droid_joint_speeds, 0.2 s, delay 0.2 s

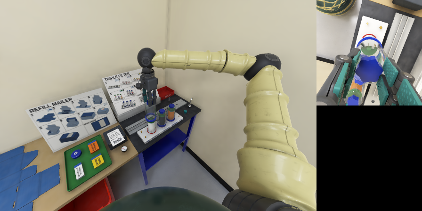R joints 114 44 83 116 109 92 -40, 623 -117 1102, 0 0 -100, 93 36 0, 39. Torso joints 606. Base. Head -16 39. Camera 133 -25 1466, 75 -22 -63, -28 -96 0

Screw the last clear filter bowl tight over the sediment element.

[-0.22, 0.01, -0.15, 0.11, -0.28, -0.21, 0.06, 0.77, -0.003, 0.000, 0.000, 0.00, 0.00, 0.00]
